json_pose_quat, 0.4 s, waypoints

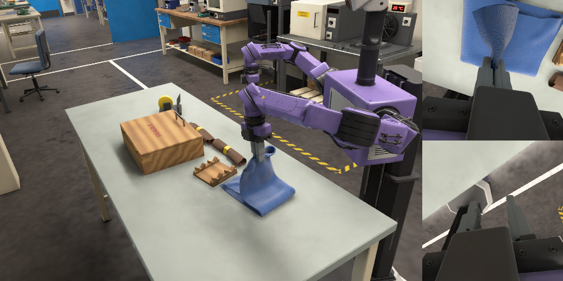R 393 -328 1051, 0 0 -100, 0 -100 0, 40. L 473 145 1035, -6 11 -99, 52 -84 -13, 7. Base. Camera 696 1090 1644, -6 -87 -48, -99 11 -8
{"right": {"position": [0.393, -0.328, 1.051], "rotation": [0.001, 1.000, -0.001, 0.001], "gripper": 0.040}, "left": {"position": [0.473, 0.145, 1.035], "rotation": [0.062, -0.960, -0.273, 0.014], "gripper": 0.007}, "base": [0.000, 0.000, 0.000]}

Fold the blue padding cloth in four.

{"right": {"rotation": [0.002, 1.000, -0.001, 0.002]}, "left": {"position": [0.442, 0.198, 1.061], "rotation": [0.017, -0.962, -0.274, 0.004], "gripper": 0.005}, "base": [0.000, 0.000, -0.001]}
